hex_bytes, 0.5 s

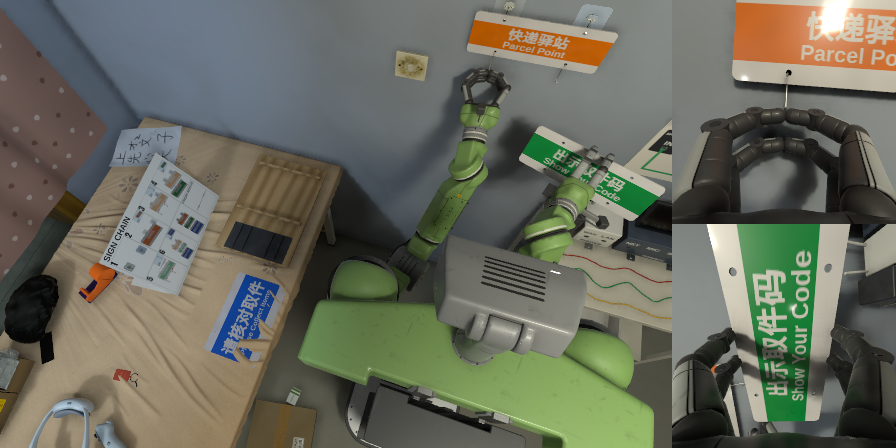R 520 856 511, 61 30 74, -19 96 -23, 104, tips 18 -61 148, 18 59 147, -18 59 147, -18 -60 147. L 325 795 781, 23 -38 90, 96 -6 -28, 0, tips 18 7 130, 18 -6 130, -18 -7 130, -18 7 131. Base. Camera 1416, -6 90 43, 100 7 0

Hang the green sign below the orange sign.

8008008008008008004B8800800800800800800800800800800800800800800800800800800E8B8008447FF8007B37FF8007A7805800850805800800800
